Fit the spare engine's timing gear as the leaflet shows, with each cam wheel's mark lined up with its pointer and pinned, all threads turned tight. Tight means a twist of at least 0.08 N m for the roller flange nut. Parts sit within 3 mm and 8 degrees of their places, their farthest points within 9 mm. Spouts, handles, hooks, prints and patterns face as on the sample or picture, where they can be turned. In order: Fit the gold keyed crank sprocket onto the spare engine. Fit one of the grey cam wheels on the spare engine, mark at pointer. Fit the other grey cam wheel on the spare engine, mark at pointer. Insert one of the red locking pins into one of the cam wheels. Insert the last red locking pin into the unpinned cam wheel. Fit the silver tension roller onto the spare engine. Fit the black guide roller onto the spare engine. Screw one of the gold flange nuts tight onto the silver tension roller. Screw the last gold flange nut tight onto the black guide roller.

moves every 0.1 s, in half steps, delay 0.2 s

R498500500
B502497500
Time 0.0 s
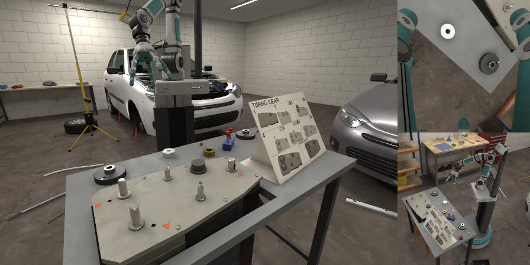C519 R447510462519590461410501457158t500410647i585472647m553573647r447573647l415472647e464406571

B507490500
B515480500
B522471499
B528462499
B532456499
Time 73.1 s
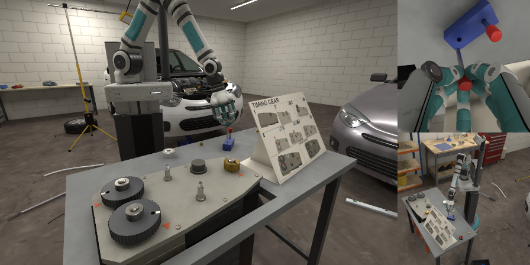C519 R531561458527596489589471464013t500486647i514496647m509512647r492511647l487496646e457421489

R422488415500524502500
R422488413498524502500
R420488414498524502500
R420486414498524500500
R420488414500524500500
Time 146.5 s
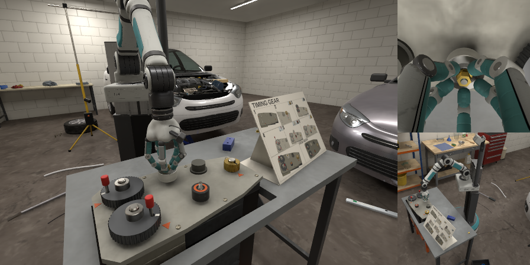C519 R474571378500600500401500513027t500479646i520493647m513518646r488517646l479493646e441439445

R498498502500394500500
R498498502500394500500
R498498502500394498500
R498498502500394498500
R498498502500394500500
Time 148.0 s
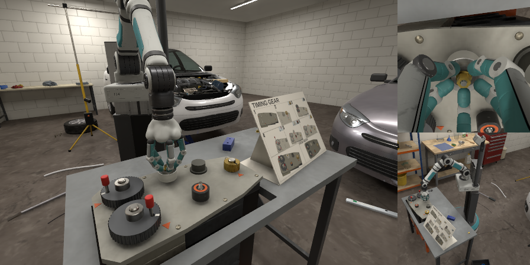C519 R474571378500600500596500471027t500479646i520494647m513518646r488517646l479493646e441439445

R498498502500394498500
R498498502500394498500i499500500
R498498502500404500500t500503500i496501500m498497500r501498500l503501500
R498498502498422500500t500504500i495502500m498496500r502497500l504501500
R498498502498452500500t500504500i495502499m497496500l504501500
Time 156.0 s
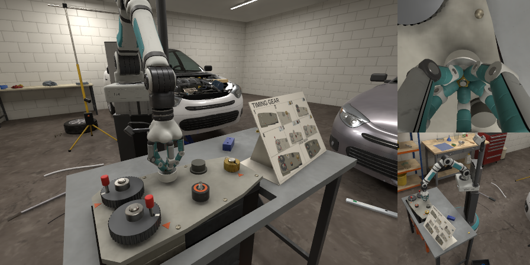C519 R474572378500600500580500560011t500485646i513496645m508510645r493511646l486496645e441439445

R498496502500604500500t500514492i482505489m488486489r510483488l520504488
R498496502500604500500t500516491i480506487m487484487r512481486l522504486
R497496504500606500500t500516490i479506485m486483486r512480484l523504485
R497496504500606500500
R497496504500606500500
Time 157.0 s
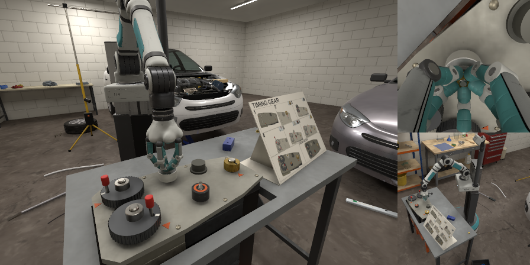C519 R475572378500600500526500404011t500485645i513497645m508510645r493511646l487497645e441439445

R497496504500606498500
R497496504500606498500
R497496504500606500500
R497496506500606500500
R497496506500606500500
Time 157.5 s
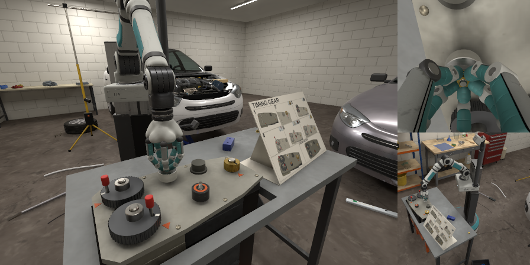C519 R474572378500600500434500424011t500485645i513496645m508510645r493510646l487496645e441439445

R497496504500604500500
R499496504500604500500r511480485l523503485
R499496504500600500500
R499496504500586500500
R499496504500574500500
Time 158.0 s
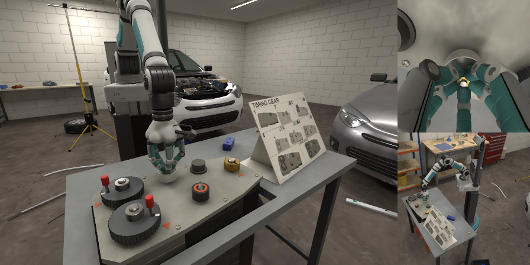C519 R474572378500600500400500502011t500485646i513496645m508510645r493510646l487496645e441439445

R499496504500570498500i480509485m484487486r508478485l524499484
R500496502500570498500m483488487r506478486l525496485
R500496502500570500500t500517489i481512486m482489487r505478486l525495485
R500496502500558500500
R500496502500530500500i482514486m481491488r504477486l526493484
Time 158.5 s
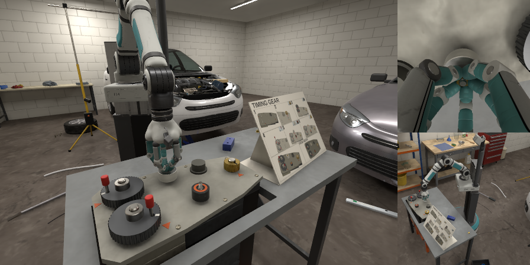C519 R474572378500600500429500570010t500485645i511492645m510506644r496511645l486499645e441439445

Rt500509495i489507493m490493494r503487493l515498492
Rt500501500i499501500m498500500r499498500l502500500
Rt500499501i501500501m500501500r499499500l498504501
Rt500498500i501500500r498499499l498503500
Ri501500499m499501499r498499499l498503499
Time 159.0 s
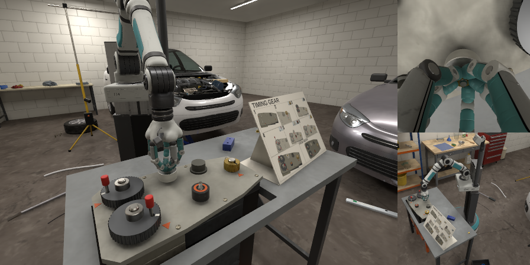C519 R474572378500600500439500579013t500485646i512491646m513507645r497514646l486494647e441439445

Rt500498499i502500499m499501499r498499499l498503499
Rt500495499i505499499m501504499r496502499l495502499
Rt500493500i508501500m502509500r491505500l492500500
Rt500495501i508501501m503511501r490506501l494497501
Ri505502502m501508502r493504502
Rr497501501l499497501
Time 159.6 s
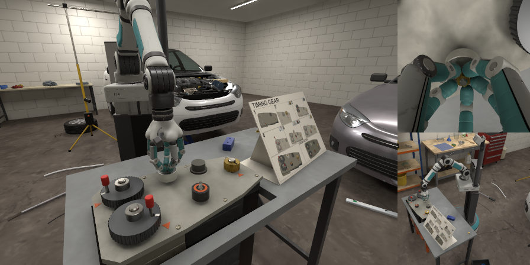C519 R474572378500600500439500579023t500478645i518491645m513513644r491517645l480497645e441439445

Rt500500501i501501501m499501501
Rr500499500
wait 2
R498484502
R501468504498500500500
R511452518496496497500
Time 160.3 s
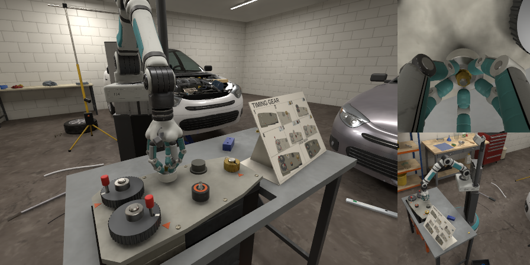C519 R474571378500600500439500579030t500477647i522493647m514518646r486519646l478493647e441438445

R525448539493490493500t500498500i502500500m501502500r499501500l498499500
R547468566490484490500t500495500i505499500m503504500r497504500l495498500
R563496587486478487500t500493500i507498500m504506500r496506500l494498500
R570512596484474487500l495498500
R570512596484474487500i503499500
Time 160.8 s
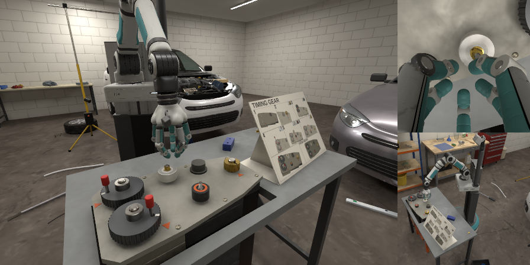C519 R481562386505600495433506574033t500475647i523492647m515520646r486519646l477493646e440430454

R570510596486474487500
R570510596488474490500
R570512596489476492500
R572512595491476492500
R572510595493476495500
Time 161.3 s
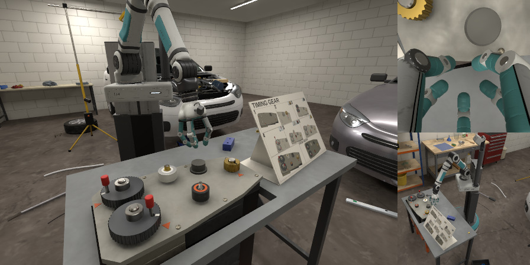C519 R501566412518597484419524554044t500470647i528491647m518524646r482524646l472491647e447424467

R570510594497474495500
R570510596499474496500
R572510595498476498500
R572510595500476498500
R572512595500474498500
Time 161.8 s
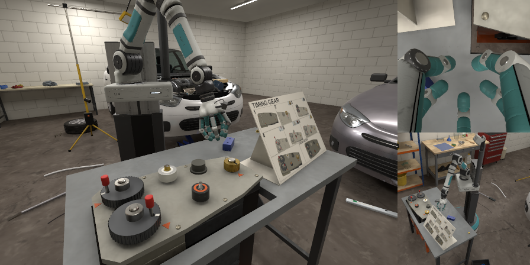C519 R521569437526595483410530533044t500470647i528491647m518524646r482524646l472491647e456424477

R572510595500474498500
R572510595500476498500
R570510594500476498500
R570512594500474500500
R572510595500474502500
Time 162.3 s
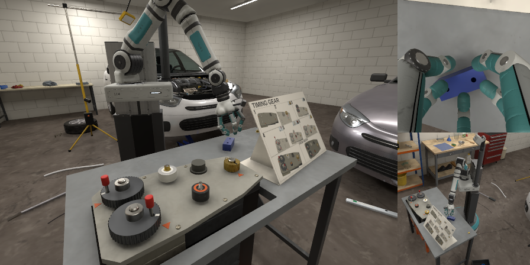C519 R541572462530595489405531511044t500470647i528491647m518524646r482524646l472491647e467429488

R574510595499476506500
R574510595498476510500
R573510593497476514500
R573510593499476516500
R573510593501474518500
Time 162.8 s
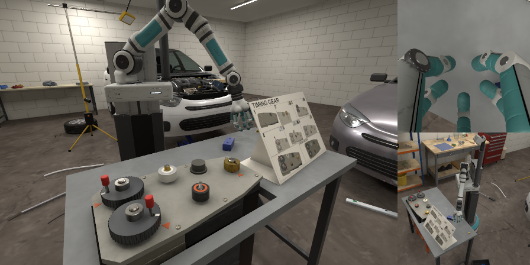C519 R564576491525597495404524486044t500470647i528491647m518524646r482524646l472491647e481441502

R568508586500476520500
R565508579500478520500
R556512571503482517500
R548516562503484515500
R540518548502486511500
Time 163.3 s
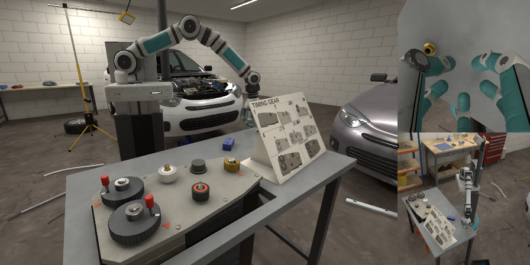C519 R580579512509600498406508467044t500470647i528491647m518524646r482524646l472491647e491458510

R523524529501492506500
R508524512
R500514502
hold
hold
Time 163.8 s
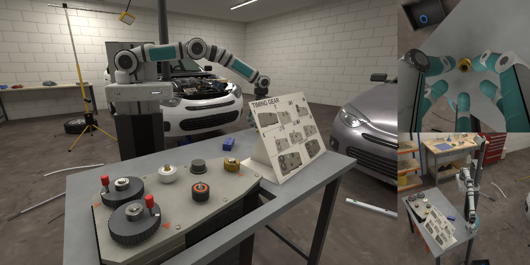C519 R589586523499600499409499458044t500470647i528491647m518524646r482524646l472491647e497479515

hold
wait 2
R496498497
hold
hold
R498500498t500501500
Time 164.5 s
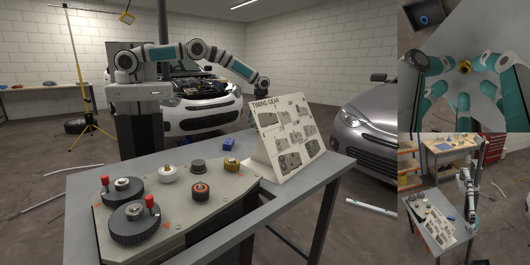C519 R589586523500600500409500458044t500470647i528491647m518524646r482524646l472491647e497479515

R498512498t500504500i496501500m498497500r502498500l503501500
R498524500t500506500i495502500m497496500r502497500l505502500
R498528500t500506500r502497500
R498524500t500505500i495502500m497496500r502496500l505502500
Rm497496500r502497500l504501500
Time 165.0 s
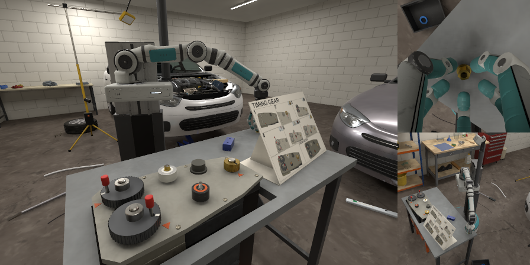C519 R589590523500600500409500458038t500474647i525492647m516522647r484523646l475492647e497482515

R496502499m498497500r502497500
Rt500503498i496501498m498497498r502498498l504501498
Rt500507497i491503496m495494496r505494497l508503496
Rt500503500i497501500m498498500r501499500l503501500
Rt500502502i498500502m499499502r501499502l502501502
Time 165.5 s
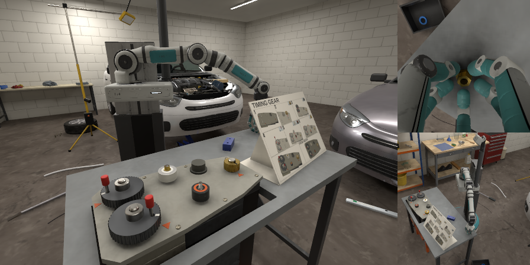C519 R589593523500600500409500458025t500481645i518494645m512516645r487518645l481494645e497485515

Rt500501502i499500502m500500502r500499502l500500502
Rt500504501i496501501m498497501r502498501l503501501
Rt500506500i495502500m497496500r503496500l505502500
Rt500506500i495502500m497496500r503496500
Rt500506500i494502500m497495500r503496500
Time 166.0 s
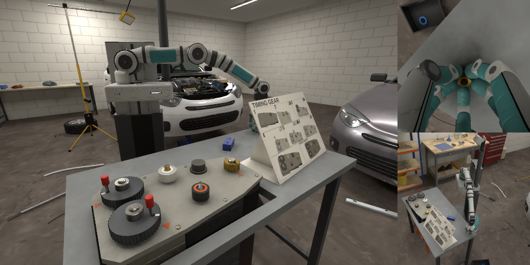C519 R589593523500600500409500458017t500485647i514495647m510514647r489515647l485495647e497485515

Rt500503498i496501498m498497498r502497498l504501498
Rt500506496i492502495m495493495r504493495l509502495
Rt500507494i490503492m494491493r506491493l512503493
Ri490503494m494492494l511503494
Rt500507496r505492495l510504494
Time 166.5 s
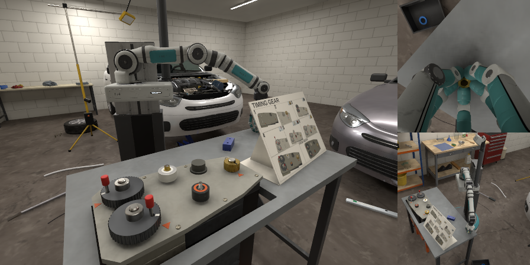C519 R589593523500600500409500458014t500488647i512496647m509512647r490514647l486495647e497485515

Rl509505495
Ri491503495r504492496
hold
R498494500
R498482500
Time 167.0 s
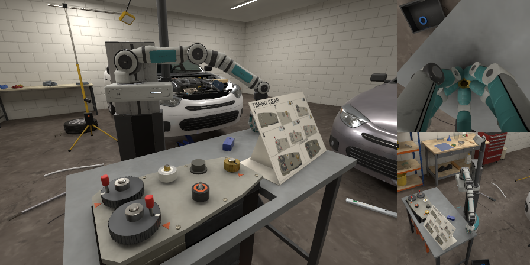C519 R589593523500600500409500458013t500488646i512496647m509512646r491514646l487495647e497485515

R495468495500496498500
R484456475499480494500
R471452450498462489500
R458462427494446487500
R450474416491436484500
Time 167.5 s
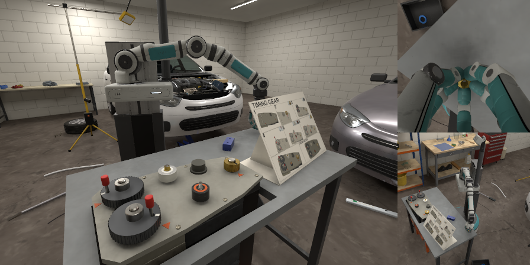C519 R587585518504600499417503445013t500488646i512496647m509512646r491514646l487495647e495470512

R446480407487428483500
R443480400483422483500t500506497i491504495r504491495l509505494
R441480398481422484500
R443480400478422488500
R445480402475424491500
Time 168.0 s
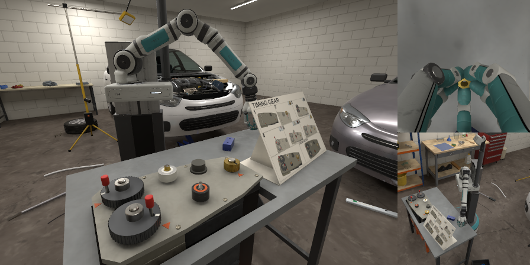C519 R573579492522597495470502405013t500488646i512496647m509512646r490514646l487496646e485447501

R448482407474428495500
R449482409474430499500
R447482409473430503500
R448480407471430505500
R448480405470428507500
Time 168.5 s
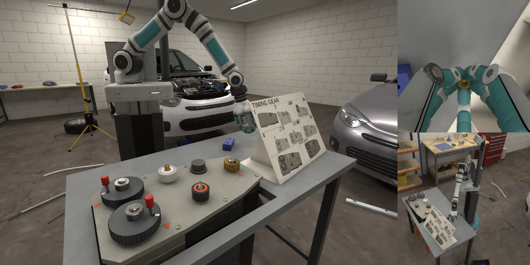C519 R559574466531595491536480409013t500488646i512496647m509512646r490514646l487496646e475437489

R445480400470426511500i492503495m493493495
R443480398467424514500
R443478398467424514500
R443478398469424517500
R443478398470424519500
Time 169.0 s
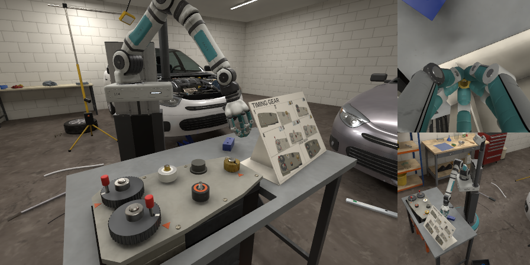C519 R547570442530594486582467454013t500488646i512496646m508512646r490514646l486496646e468433480

R445478399470424519500
R447480403472426517500r504490495l509506495
R448480407476428520500
R449480409480430521500
R449480411482432521500
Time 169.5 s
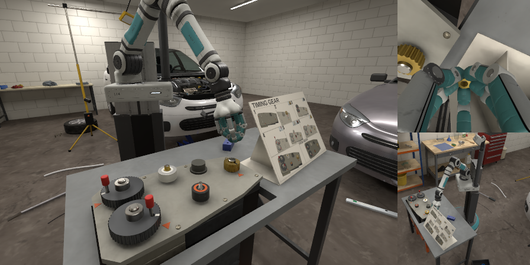C519 R532564414526595481594479526013t500488646i512496646m508512646r490514646l486496647e460431470

R449480409486430522500
R450480407489428524500
R448480405493428525500
R449478403496426524500
R447478401500424524500
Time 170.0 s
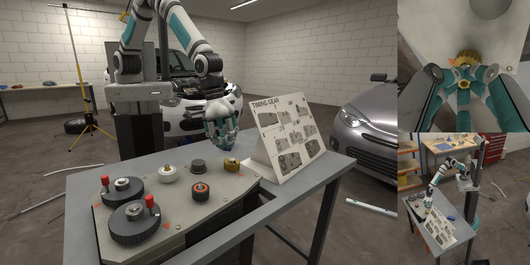C519 R518560389518597484559502581013t500488646i512496646m508512646r490514646l486496647e454434459

R445478399504420523500
R445480399508418522500
R451490410509428518500
R462500430508444514500i493502496r505490494l509507494
R479514462503466507500
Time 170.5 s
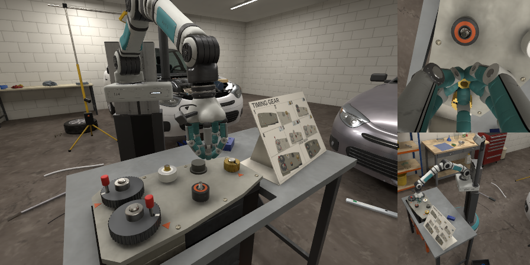C519 R503555360503600498484503599013t500488646i512496646m508512646r490514646l486496647e451452441

R490520486500486502500
R496514499500496502500
hold
hold
hold
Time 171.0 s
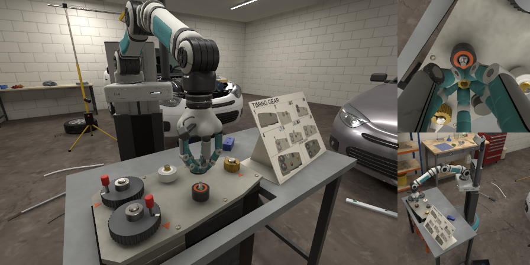C519 R500559354500600500468499595013t500488646i512496646m508512646r490514646l486496647e451460436

hold
hold
R499496504
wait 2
R497498504
hold
R498500502
R496510499
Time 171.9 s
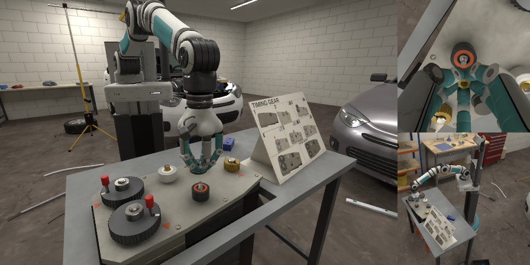C519 R500559355500600500468500595013t500488646i512496646m508512646r490514646l486496647e451460437

R496524497
R496536497
R498538498
R498528500
R498520502
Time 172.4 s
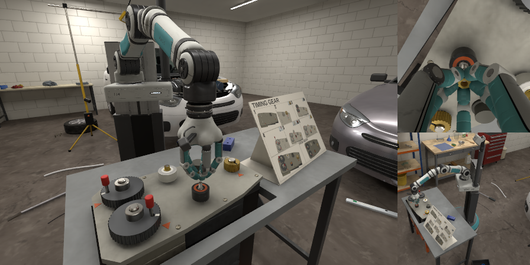C519 R500566353499600500468499595013t500488646i512496646m508512646r490514646l486496647e452465435

R497514504498500498500
R497512504t499505497r506491494l510506494
R498506502
hold
hold
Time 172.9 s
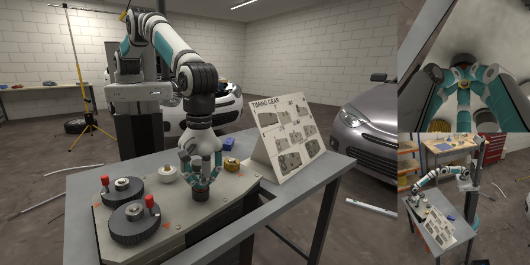C519 R500570354500600500468500595013t500488646i512496646m509512646r491514646l486496647e452466434

R496498501500524500500i494502497
R496498501500550500500
R496498501500576500500
R493498503500594500500
R493498503500602500500
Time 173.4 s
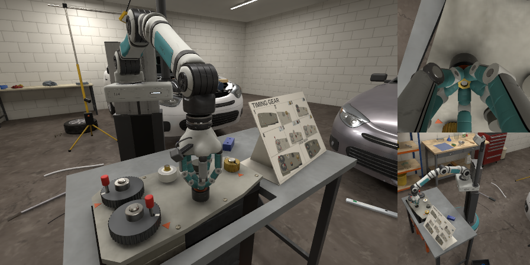C519 R500570354500600500502500600013t500488646i512496646m509512646r491514646l486497646e452466434

R493498505500604500500i494503497m493494495r504489494l510505494
R493498505500604500500
R495498505500604500500
R495498505500604500500
R495498507500604500500
